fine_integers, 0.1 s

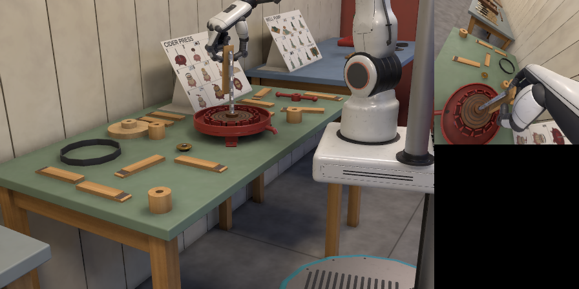R 515 -145 992, 6 -1 -100, 69 72 3, 17, tips 25 39 155, 24 92 157, 9 63 96, -14 59 86, -30 57 78. Base. Camera 10 1393 1302, 32 -88 -34, -95 -32 -3
51475,-14525,99191,11520,28557,162,1749,2476,3873,15455,2427,9231,15666,913,6273,9619,-1381,5852,8574,-3037,5738,7765,0,0,0

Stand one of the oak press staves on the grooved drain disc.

53106,-16075,98474,11654,28862,304,173,2576,4464,15260,2526,8686,15467,913,6273,9220,-1482,5961,8211,-3007,5791,7532,1,-1,0
